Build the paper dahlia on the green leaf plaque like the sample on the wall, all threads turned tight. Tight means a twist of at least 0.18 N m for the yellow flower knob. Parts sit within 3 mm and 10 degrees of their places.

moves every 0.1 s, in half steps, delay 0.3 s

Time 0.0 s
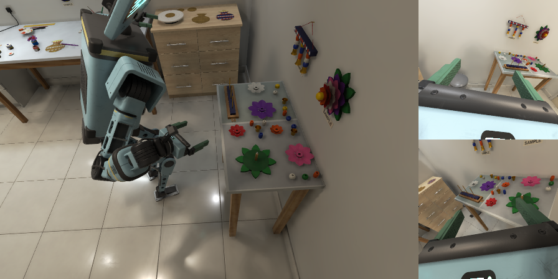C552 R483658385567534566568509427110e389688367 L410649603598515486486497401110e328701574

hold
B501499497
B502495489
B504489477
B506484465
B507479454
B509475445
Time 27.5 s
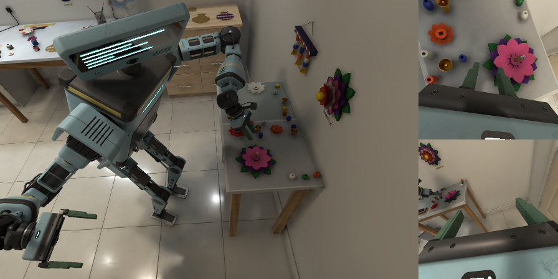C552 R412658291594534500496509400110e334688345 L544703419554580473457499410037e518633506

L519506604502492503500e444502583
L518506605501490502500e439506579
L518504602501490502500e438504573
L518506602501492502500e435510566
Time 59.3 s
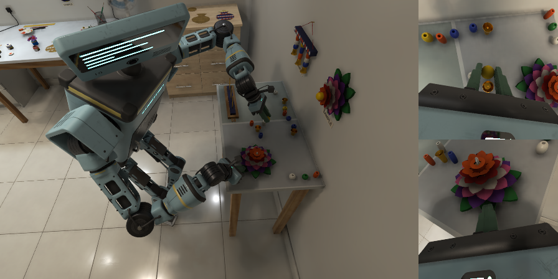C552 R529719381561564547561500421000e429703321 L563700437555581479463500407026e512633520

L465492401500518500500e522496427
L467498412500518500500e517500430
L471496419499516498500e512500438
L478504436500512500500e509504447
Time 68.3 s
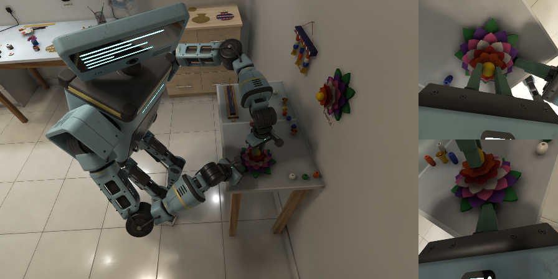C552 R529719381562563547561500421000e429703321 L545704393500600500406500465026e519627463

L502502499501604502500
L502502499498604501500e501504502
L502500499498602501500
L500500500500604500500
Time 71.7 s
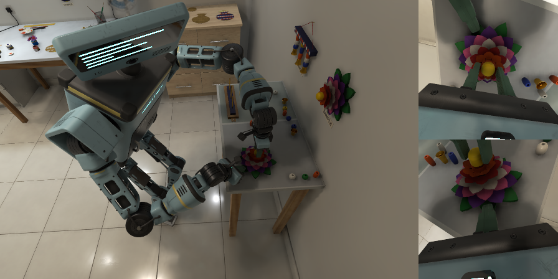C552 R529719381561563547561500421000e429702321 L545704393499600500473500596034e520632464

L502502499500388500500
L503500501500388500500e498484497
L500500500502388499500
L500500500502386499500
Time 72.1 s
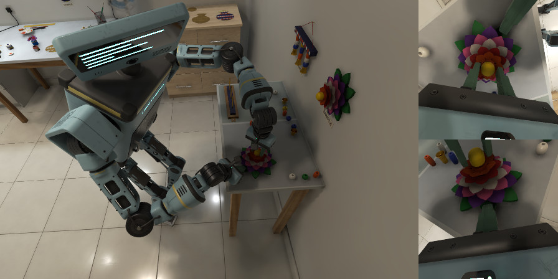C552 R529719381561563547561500421000e429703321 L545704393499600500411500545034e520630463

L500502500500388500500
L503500501499388498500
L502500499501388497500
L500500500500388500500
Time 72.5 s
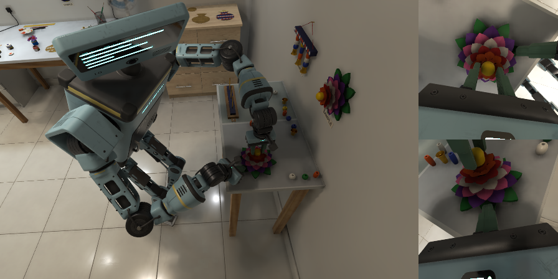C552 R529719381562563547561500421000e429703321 L545704393500600500407500465034e519627463

L500500500500388500500e496482493
L501502502500388500500
L500500500500388500500
L500500500500388500500
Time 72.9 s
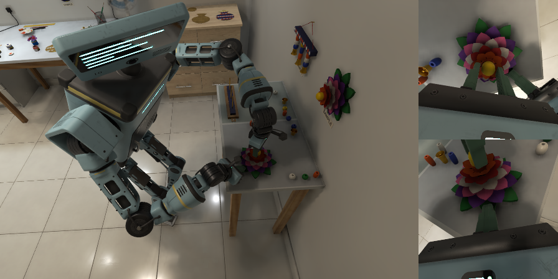C552 R529719381562563547561500421000e429703321 L545704393500600500463500407034e518625462

L502500499502388499500
L502502499502388499500
L500502500500388500500e494482487
L500500500500398500500
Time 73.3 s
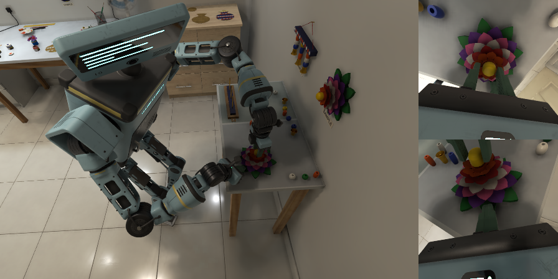C552 R529719381561563547561500421000e429703321 L545703393500600501544500410034e518622460

L500500500500416500500
L500502500500444500500
L503500501500474500500
L502500499
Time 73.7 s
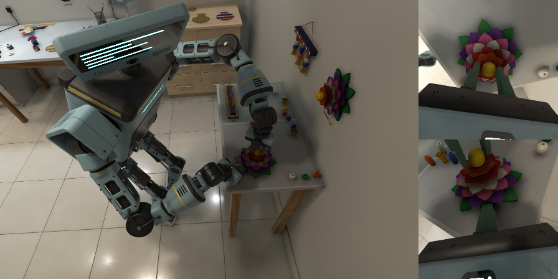C552 R529719381561563547561500421000e429703321 L545703393500600501590500457034e516619458

hold
L500502500500500500489
hold
hold
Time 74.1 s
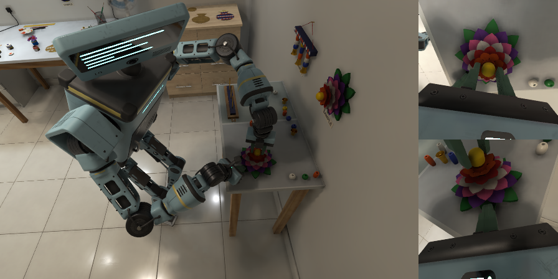C552 R529719381561563547561500421000e429703321 L545704393500600500597500474034e516618458

hold
L500500500501516502500
L500500500501546502495
L500500500500576500500
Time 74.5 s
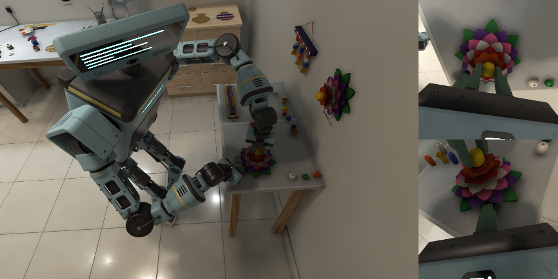C552 R529719381561563547561500421000e429703321 L545704393500600500597500474027e516618458

L500500500498596501500
L500500500498608501500
L500500500500612500500
L500500500500612500500
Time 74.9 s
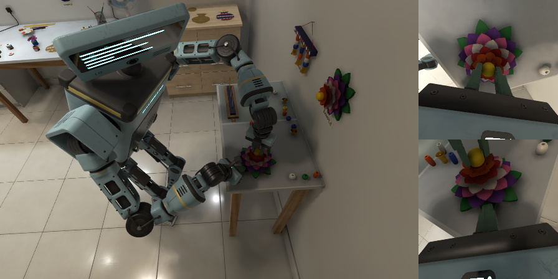C552 R529719381561563547561500421000e429703321 L545704393500600501573500431026e517621459

L500500500498614501500
L500500500498614501500e505512504
L500500500498612501500
L500500500498612501500
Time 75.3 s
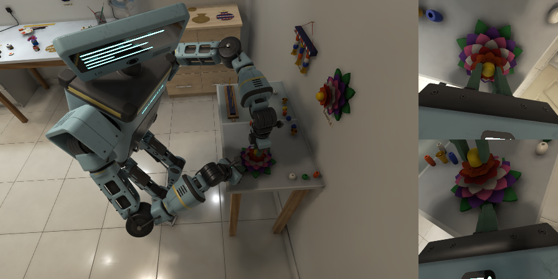C552 R529719381562563547561500421000e429703321 L545704393500600501509501400026e518623461

R498512501 L500500500499612503500
L502500499499612503500
L502500499499612503500e502510503
L500498500498612501500
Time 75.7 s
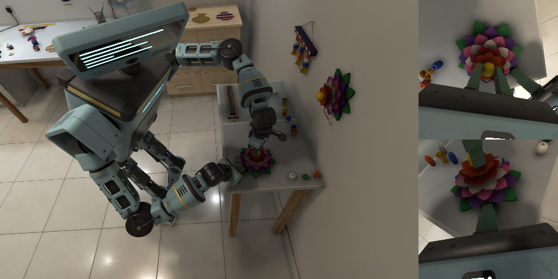C552 R529719381562563547561500421000e429702321 L545704393500600501425501434026e519627462

L500498500498614501500
L502500499499614503500
L502500499501614502500
L502500499500612500500e500504500
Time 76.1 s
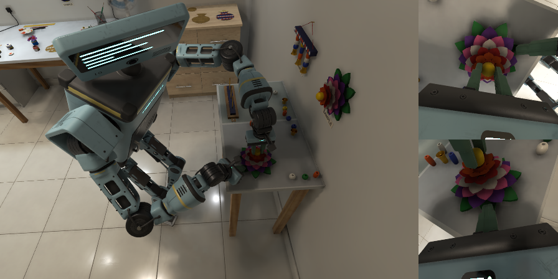C552 R529719381562563547561500421000e429703321 L545704393500600500401500511026e519629464

L503500501500612500500
L503500501500612500500
L500498500500614500500
L500498500500614500500
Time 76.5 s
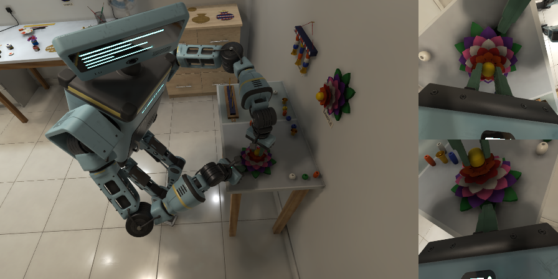C552 R529719381562563547561500421000e429702321 L545704393500600500441500581026e520631464

L502498499501612502500
L502500499499612503500
L502498499498612501500e501500502
L500498500498604501500
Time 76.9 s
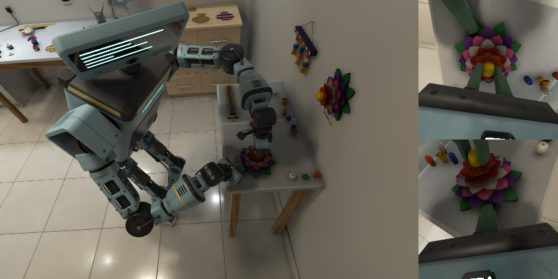C552 R529719381561563547561500421000e429702321 L545704393500600501520499598026e520633464

L500498500500586500500
L500498500498558501500
L500500500498526501500
hold
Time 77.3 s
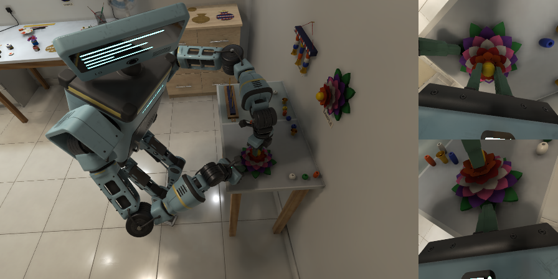C552 R529719381562563547561500421000e429703321 L545704393500600501581500558026e520634464

hold
L500498500501500502510
L500498500501500502508
hold
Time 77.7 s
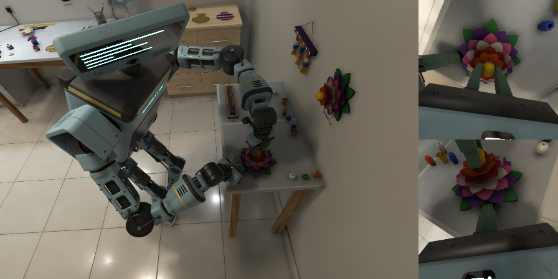C552 R529719381562563547561500421000e429703321 L545704393500600500587500549026e520634465

hold
L502502499500484500500
L502502499500456500500
L500502500500426500500
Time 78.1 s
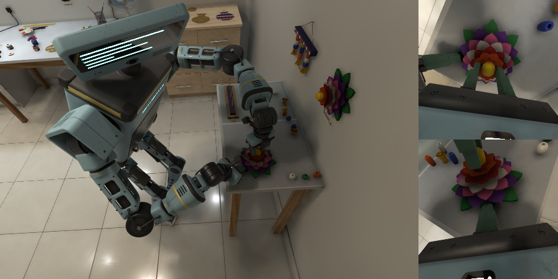C552 R529719381562563547561500421000e429703321 L545704393499600501587500549034e520634464

L500502500500404500500
L500500500500392500500e499488498
L502500499500388500500
L502500499500388500500
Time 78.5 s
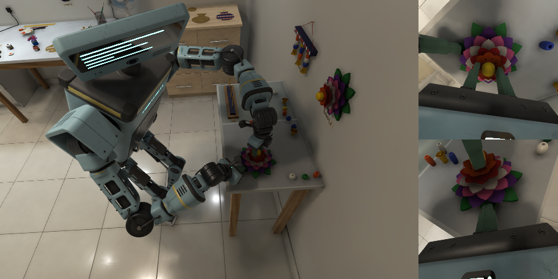C552 R529719381562563547561500421000e429703321 L545704393499600500554500584034e520634464

L500504500500388500500
L500500500502388499500
L500500500502388499500
L502500499499388498500e499486498
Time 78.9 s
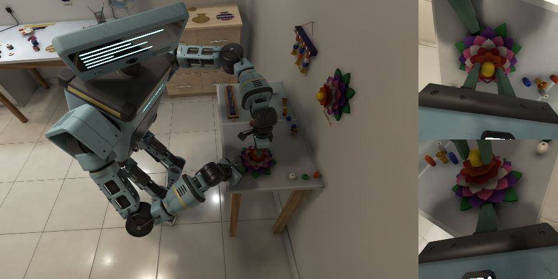C552 R529719381562563547561500421000e429702321 L545704393499600500474500597034e520632464

L502500499499390498500
L503500501500388500500
L500502500500388500500
L500500500500388500500e498486497
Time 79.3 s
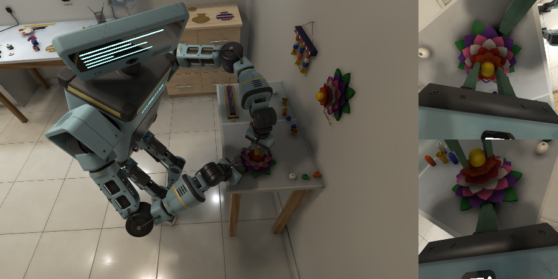C552 R529719381562563547561500421000e429702321 L545704393500600500412500547034e519630464

L500500500500388500500
L503500501500386500500
L502500499500388500500
L502500499502388499500
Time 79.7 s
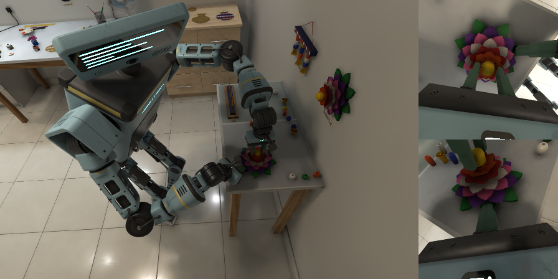C552 R529719381562563547561500421000e429703321 L545704393500600500406500466034e519628463

L500500500502386499500e495480492
L500502500500388500500
L500500500500390500500
L500500500500388500500
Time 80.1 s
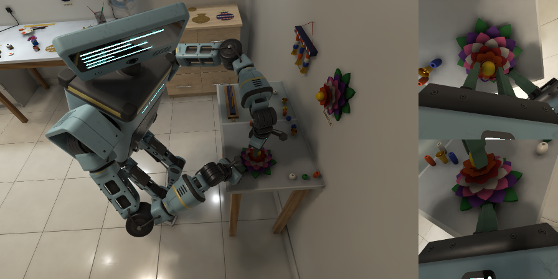C552 R529719381562563547561500421000e429703321 L545704393500600501462501407034e518625461

L500502500502388499500
L500502500502388499500
L503500501500388500500
L502500499500398500500
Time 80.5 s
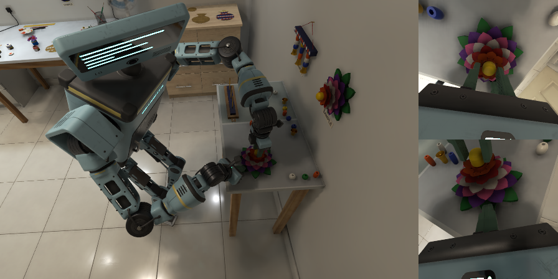C552 R529719381562563547561500421000e429703321 L545704393500600501542501409034e518622460

L500500500500414500500e495484492
L500500500500442500500
L500500500500474500500
hold
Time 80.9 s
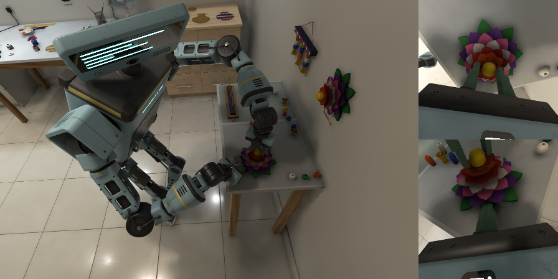C552 R529719381561563547561500421000e429703321 L545704393500600501592501462034e517620458

hold
L503502501500502500488
hold
hold
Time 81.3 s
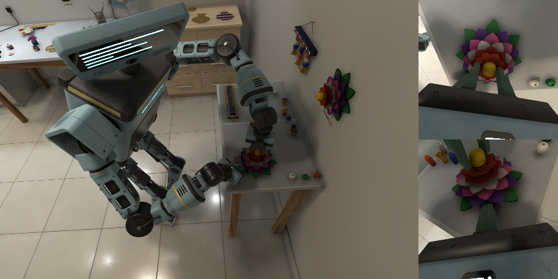C552 R529719381562563547561500421000e429702321 L545704393499600500596501473034e516619458

hold
L499502498500516500500
L499502498500544500495
L500502500500574500500
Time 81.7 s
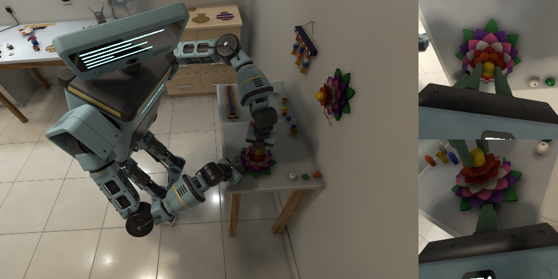C552 R529719381562563547561500421000e429702321 L545704393500600500596500472026e516619458

L499502498500598500500
L499500498500610500500
L499500498499614503500
L499500498499612503500
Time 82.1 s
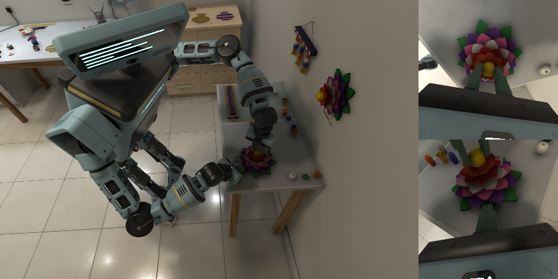C552 R529719381562563547561500421000e429703321 L545704393500600501572500431026e517621459

L499500498498612501500e503508505
L499500498498614501500
L499500498498614501500
L500500500498614501500
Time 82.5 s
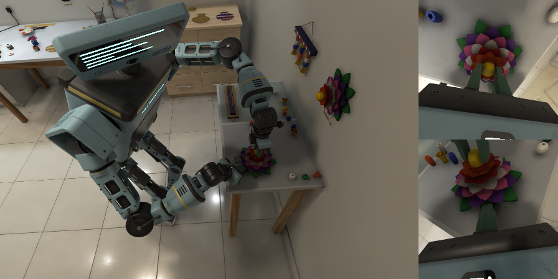C552 R529719381561563547561500421000e429702321 L545704393500600501497501400026e518624461

L500500500498612501500
L500500500498612501500
L500500500498612501500
L500500500499612503500e501504502
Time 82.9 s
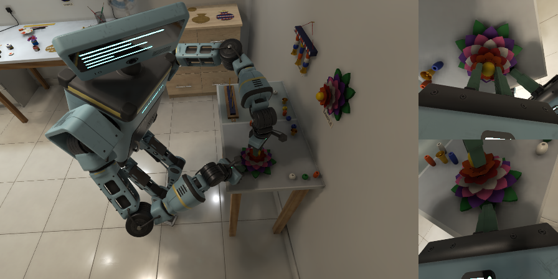C552 R529719381562563547561500421000e429702321 L545704393500600500424501435026e519627462

L500500500501614502500
L500500500500612500500
L500500500500612500500
L502500499501612502500
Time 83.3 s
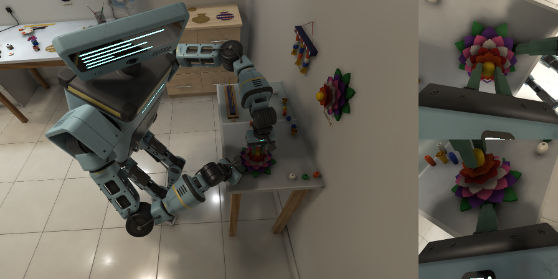C552 R529719381562563547561500421000e429703321 L545704393500600500401500512026e519629463

L502500499501612502500
L502500499498612501500
L502500499498614501500
L502500499498614501500
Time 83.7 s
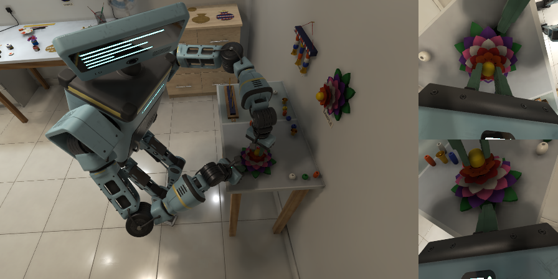C552 R529719381562563547561500421000e429703321 L545704393500600501442499581026e520631464

L502500499500612500500e500500500
L502500499500612500500
L502500499498612501500
L500500500498602501500
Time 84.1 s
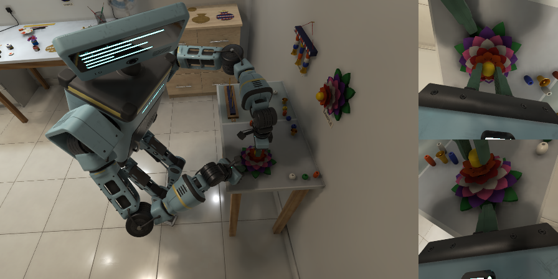C552 R529719381562563547561500421000e429703321 L545704393499600500511500599026e520633464

L500500500498586501500
L500500500500558500500
L500500500500526500500
hold
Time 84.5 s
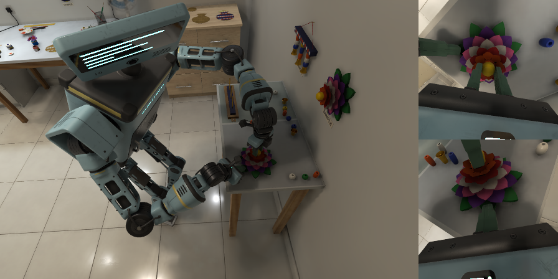C552 R529719381562563547561500421000e429703321 L545704393500600501577500563026e520634464

hold
L499500498500500500510
L499500498500500500508
L502500499500496500500
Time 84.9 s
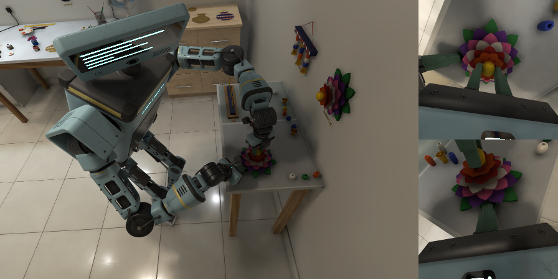C552 R529719381562563547561500421000e429703321 L545704393500600501588500548026e520635465

L503500501500470500500
L502500499500440500500
L500502500500414500500e499490498
L500502500500396500500
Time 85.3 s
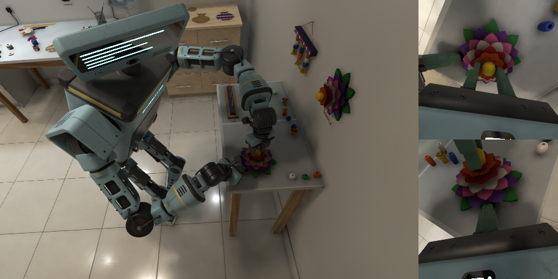C552 R529719381562563547561500421000e429703321 L545704393500600501583500556034e520634465

L502500499500390500500
L502502499500388500500
L501502502500388500500
L501502502500388500500e499488498
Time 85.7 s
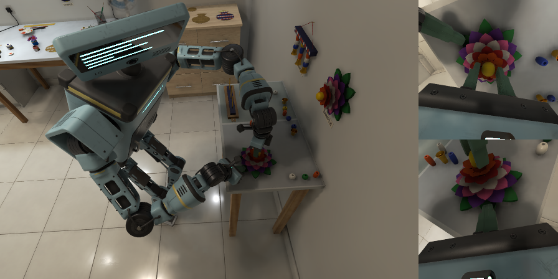C552 R529719381562563547561500421000e429703321 L545704393500600500526500596034e520633464

L500500500500386500500
L501500497499388498500
L500502500499388498500
L501500502500388500500
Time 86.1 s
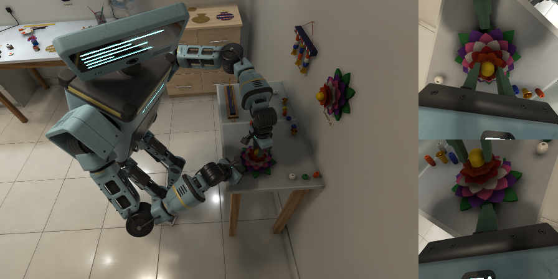C552 R529719381561563547561500421000e429703321 L545704393499600500447499585034e520631464

L503500501500388500500
L502500499500388500500e498488494
L502502499500388500500
L500500500500386500500
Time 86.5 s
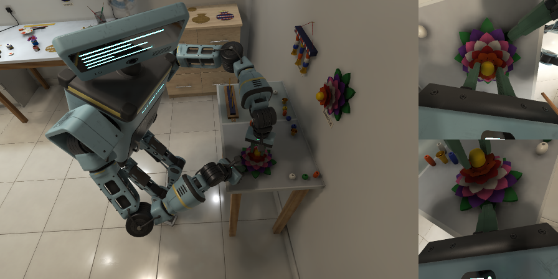C552 R529719381562563547561500421000e429703321 L545704393500600500402500518034e520630464

L500502500502388499500
L500500500502390499500e496484491
L502500499500388500500
L502500499500388500500
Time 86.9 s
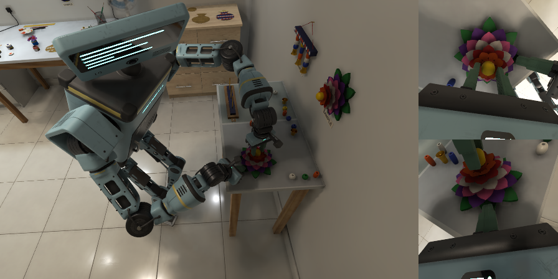C552 R529719381562563547561500421000e429703321 L545704393500600500415500447034e519628463

L500502500500386500500
L500500500500388500500
L500500500502388499500e494480490
L500502500502388499500
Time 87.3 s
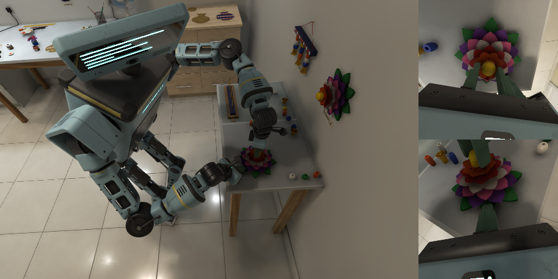C552 R529719381562563547561500421000e429703321 L545704393500600500492500400034e518625461

L502502499502388499500
L501502502500390500500
L500500500500406500500
L500500500500428500500
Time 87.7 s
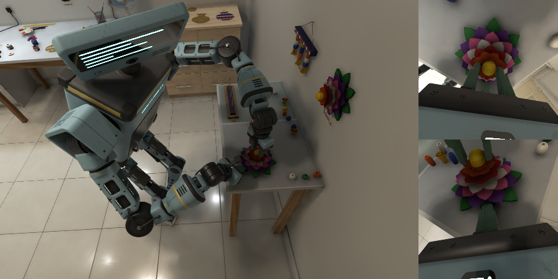C552 R529719381562563547561500421000e429702321 L545704393500600501567501426034e517622459

L502500499500460500500
L502500499500486500500
R500514500
L500502500500500500489
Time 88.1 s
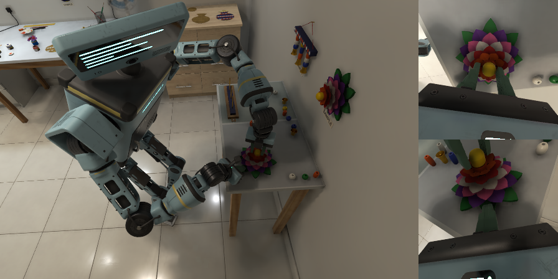C552 R529719381562563547561500421000e429702321 L545704393499600501596501471034e517620458

R497512499
hold
hold
R500512500 L500500500500506500500
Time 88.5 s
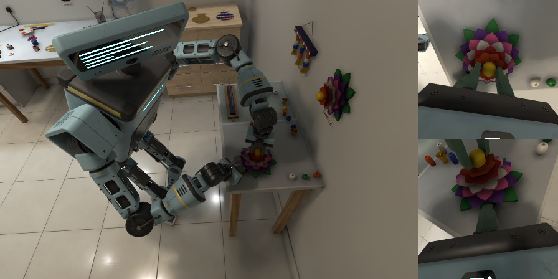C552 R529719381562563547561500421000e429702321 L545704393500600501596500472027e517620458

L500500500500530500495
L500500500500560500500
L500500500500586500500
L500500500500602500500
